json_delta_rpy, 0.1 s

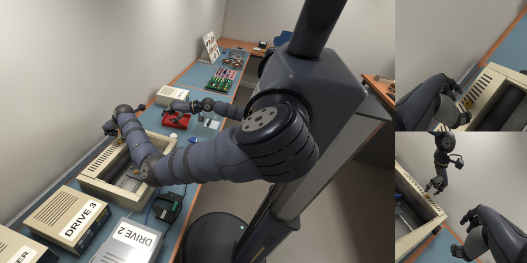R 503 -229 179, 56 10 -82, 77 31 56, 32, tips 15 14 124, 15 79 125, 6 43 74, -10 41 66, -21 39 59. L 659 -23 144, 0 0 -100, -96 28 0, 28, tips 15 -17 124, 15 -76 126, 6 -43 74, -10 -41 66, -21 -39 60. Base. Camera 130 491 764, 21 -74 -63, -93 -35 10

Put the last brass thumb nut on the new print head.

{"left": {"position": {"x": 0.0, "y": 0.6, "z": -2.7}, "grip": 0.20}}
